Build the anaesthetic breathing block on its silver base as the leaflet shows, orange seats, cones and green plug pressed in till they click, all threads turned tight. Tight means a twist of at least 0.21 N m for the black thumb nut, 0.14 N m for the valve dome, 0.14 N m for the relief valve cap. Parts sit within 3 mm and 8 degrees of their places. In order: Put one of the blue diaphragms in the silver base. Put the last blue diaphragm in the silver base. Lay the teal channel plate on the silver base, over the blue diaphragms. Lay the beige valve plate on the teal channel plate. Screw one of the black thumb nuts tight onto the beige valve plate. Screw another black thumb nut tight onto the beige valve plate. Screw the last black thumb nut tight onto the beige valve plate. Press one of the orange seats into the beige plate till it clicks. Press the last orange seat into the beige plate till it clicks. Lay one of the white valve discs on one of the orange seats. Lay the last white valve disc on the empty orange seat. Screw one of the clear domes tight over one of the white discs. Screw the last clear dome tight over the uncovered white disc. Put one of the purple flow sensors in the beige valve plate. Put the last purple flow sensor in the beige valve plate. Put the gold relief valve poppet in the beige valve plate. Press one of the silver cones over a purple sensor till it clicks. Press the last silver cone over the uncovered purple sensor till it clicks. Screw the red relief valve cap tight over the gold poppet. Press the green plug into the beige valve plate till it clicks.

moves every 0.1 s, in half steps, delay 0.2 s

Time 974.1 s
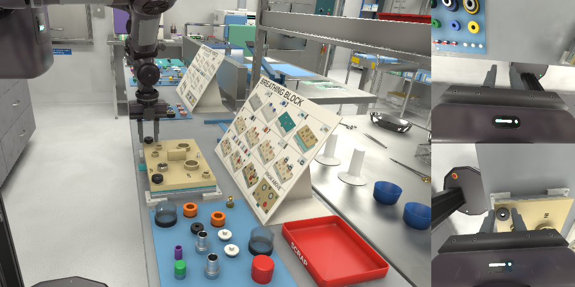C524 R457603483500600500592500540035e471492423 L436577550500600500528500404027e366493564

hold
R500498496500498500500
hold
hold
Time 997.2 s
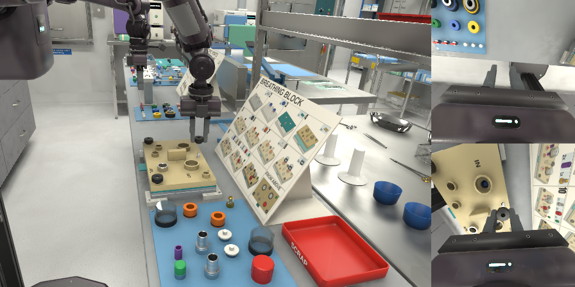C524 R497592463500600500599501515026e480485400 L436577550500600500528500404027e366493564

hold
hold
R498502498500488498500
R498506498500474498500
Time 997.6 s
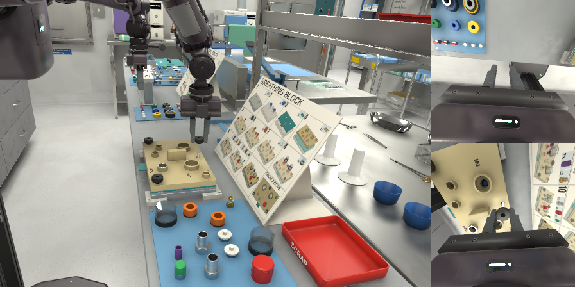C524 R497592463500600500599501515026e480485400 L436577550500600500528500404027e366493564

R496514498502466500500
R498522496502466500500
R498528496500478500500
R498528498
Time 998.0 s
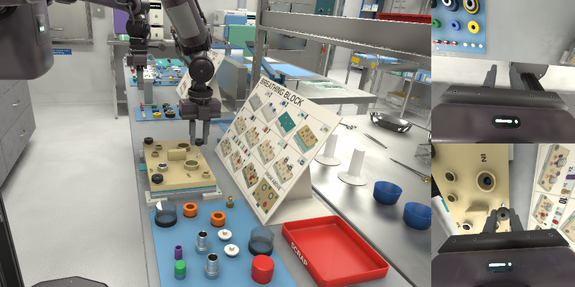C524 R497594463500600500594500534026e480485401 L436577550500600500528500404027e366493564

R498520498
R498508498500494500500
R500504496500454500500e498504508
R500506496502412500500e500506502
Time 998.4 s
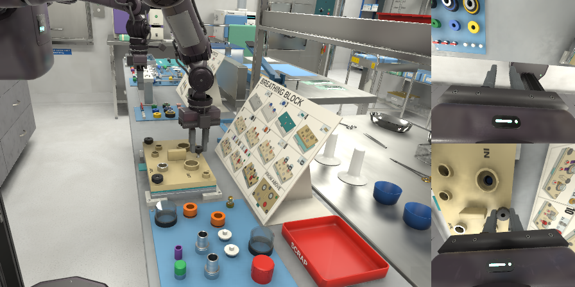C524 R497600463500600500591500541026e480488403 L436577550500600500528500404027e366493564

R498506496502396500500e496498510
R498504496500400500500
R498500498500438500500
R496498498500480500500
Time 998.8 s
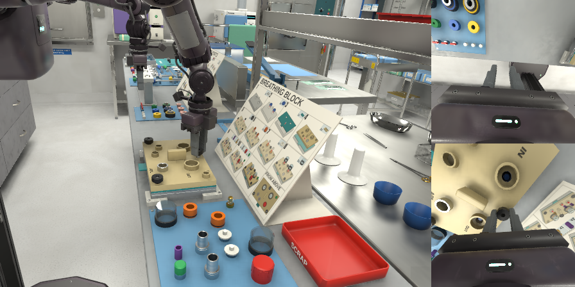C524 R497601463500600501548499588026e479487403 L436577550500600500528500404027e366493564

R498498496
R498500496500500500500
hold
R498504498
R498508498500508500500
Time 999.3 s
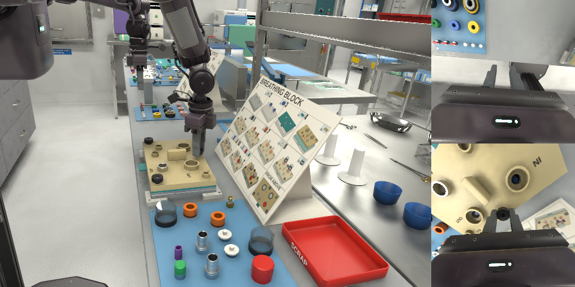C524 R497601463500600500532500595026e479485405 L436577550500600500528500404027e366493564

R498506498500548500500
R496502496500590500500
R496500496500606500500
R496500496500610500500
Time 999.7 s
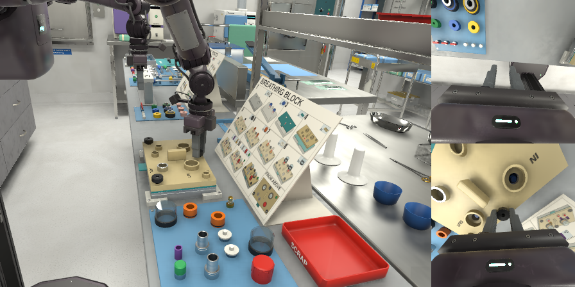C524 R497602463500600500546500589026e479487405 L436577550500600500528500404027e366493564

R496500496500612500500
R496500496500612500500
R496500498500612500500
R498500498500612500500
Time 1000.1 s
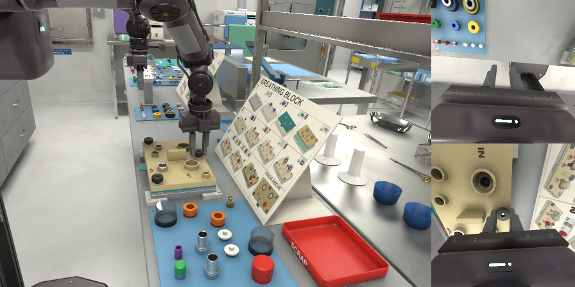C524 R497602463500600500593500536026e481495401 L436577550500600500528500404027e366493564

R498500498500612500500
R498500498500612500500
R498500498500612500500
R498500498500610500500
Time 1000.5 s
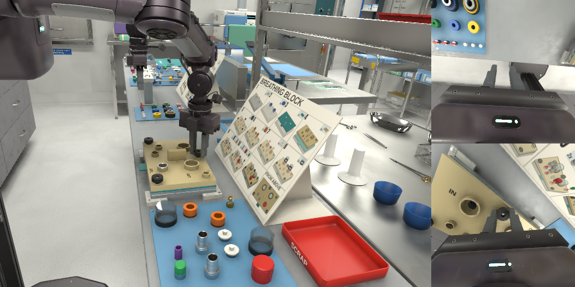C524 R497603463500600500582500443026e481502398 L436577550500600500528500404027e366493564

R498500498500610500500
R498500496500610500500e498510504
R498500496500610500500
R498500496500610500500e498504504
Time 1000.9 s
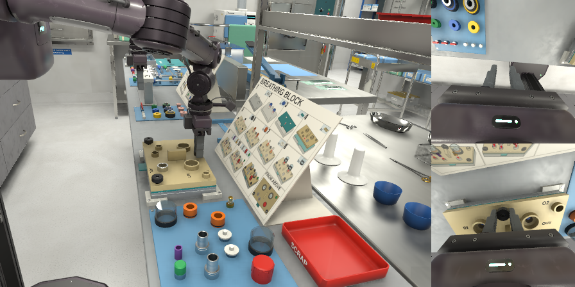C524 R497603463500600500511500401026e481509396 L436577550500600500528500404027e366493564

R498500496500612500500e500496510
R498500496500610500500e500500510
R498500496500610500500e498504504
R498500496500610500500e498504506
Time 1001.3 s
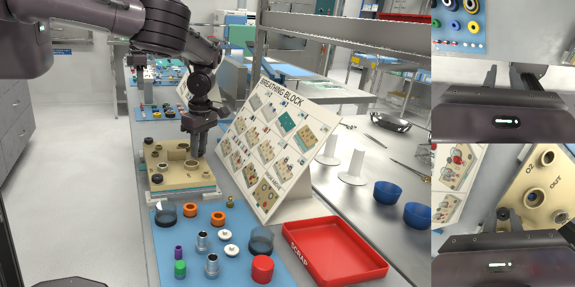C524 R497603463500600500432500426026e481509396 L436577550500600500528500404027e366493564

R498500496500610500500e498500506
R498500496500612500500e498504506
R498500496500612500500e498504504
R498500496500610500500e498506504
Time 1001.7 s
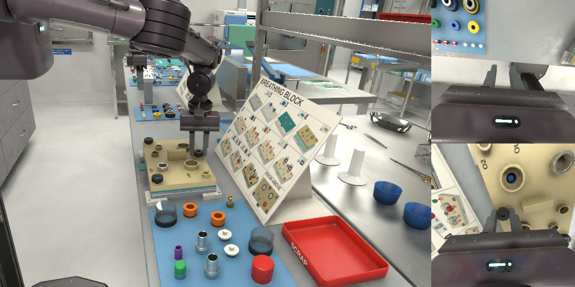C524 R497603463500600500400500502026e481509395 L436577550500600500528500404027e366493564

R498498496500610500500e498504504
R498498496500602500510
R498498496500564500509
hold
